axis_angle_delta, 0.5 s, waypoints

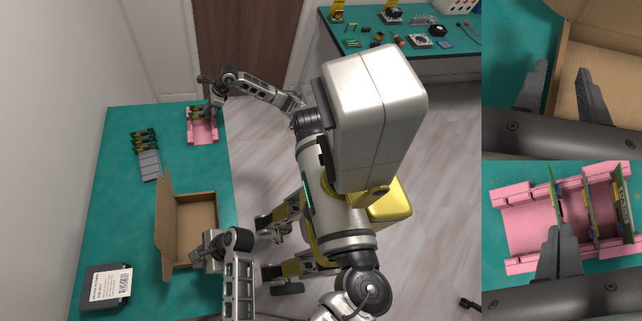R 375 -508 103, 50 2 -87, 5 -100 0, 1. L 412 95 121, 58 2 -82, 4 -100 0, 32. Base. Camera 323 219 894, -8 -51 -86, -99 10 4

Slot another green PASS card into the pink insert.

right position: 0.1 0.1 -2.2; rotation: 0.18 -0.98 -0.04 0.8
left position: 0.0 0.0 0.0
base: 0.0 0.0 0.0
